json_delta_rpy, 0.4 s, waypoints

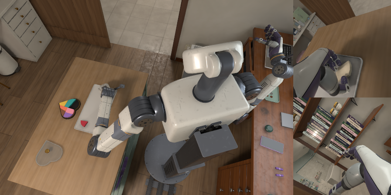R 347 -492 468, 87 48 9, 48 -88 3, 96, tips 15 -12 123, 21 106 124, 4 106 125, -13 107 122, -28 104 102. L 453 378 10, 0 0 -100, -97 -24 0, 18, tips 17 -23 107, 17 -69 108, 6 -43 74, -10 -40 66, -21 -39 60. Base. Camera -196 283 1164, 43 -12 -90, -26 -97 1

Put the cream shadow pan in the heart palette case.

{"right": {"position": {"x": 0.1, "y": 0.1, "z": 0.0}}, "left": {"position": {"x": 0.1, "y": 0.1, "z": -0.3}, "grip": 0.03, "thumb": {"thumb_x": 0.1, "thumb_y": -6.2, "thumb_z": -2.0}, "index": {"index_x": 1.2, "index_y": 7.0, "index_z": -3.0}, "middle": {"middle_x": 0.0, "middle_y": -0.1, "middle_z": -5.5}, "ring": {"ring_x": 0.0, "ring_y": 0.0, "ring_z": -5.1}, "little": {"little_x": 1.0, "little_y": 0.0, "little_z": -3.3}}, "base": {"forward": -0.1, "left": 0.0, "turn_left": 0.0}}
